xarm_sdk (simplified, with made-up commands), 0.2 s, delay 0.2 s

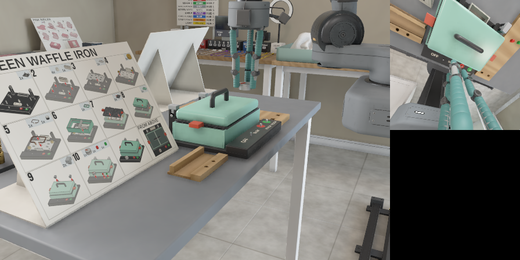R 413 73 164, 1 -1 -100, 95 -33 1, 33. Base. Camera 43 1014 355, 46 -83 -31, -88 -48 0
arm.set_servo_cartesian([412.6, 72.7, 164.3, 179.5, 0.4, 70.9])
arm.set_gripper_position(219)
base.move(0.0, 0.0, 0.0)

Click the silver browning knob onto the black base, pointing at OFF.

arm.set_servo_cartesian([380.6, 100.0, 105.2, 179.9, 0.1, 89.4])
arm.set_gripper_position(163)
base.move(0.0, -0.2, 0.0)
